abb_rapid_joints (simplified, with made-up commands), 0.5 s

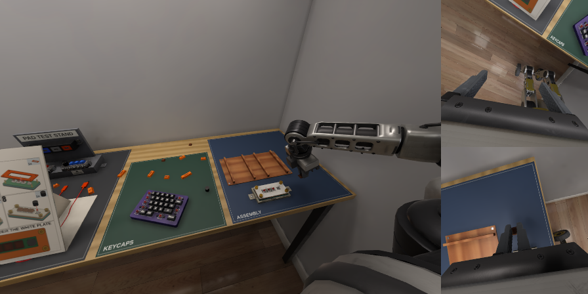R joints 65 88 -81 111 -117 92 132, 317 -512 894, -11 -42 -90, -96 27 -1, 11. L joints 0 115 17 129 -60 87 -139, 297 313 1080, 0 0 -100, 0 -100 0, 110. Torso joints 412. Base. Head -29 36. Camera 117 -42 1301, 71 -39 -58, -48 -88 0
T_ROB_R: MoveAbsJ [65.1,88.2,-81.0,111.5,-116.7,92.4,131.9], v10, fine, tool0;
T_ROB_R: g_MoveTo 11.4;
T_ROB_L: MoveAbsJ [0.1,114.9,16.6,128.5,-60.5,86.7,-138.5], v10, fine, tool0;
T_ROB_L: g_MoveTo 110.0;
Set_torso [411.6];
Set_base [0.0,0.0,0.0];
Set_head [-28.6,35.6];

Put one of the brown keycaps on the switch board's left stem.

T_ROB_R: MoveAbsJ [70.6,64.8,-83.5,113.1,-113.6,106.4,152.8], v400, fine, tool0;
T_ROB_R: g_MoveTo 8.6;
Set_base [0.2,0.0,0.0];
Set_head [-28.5,35.6];
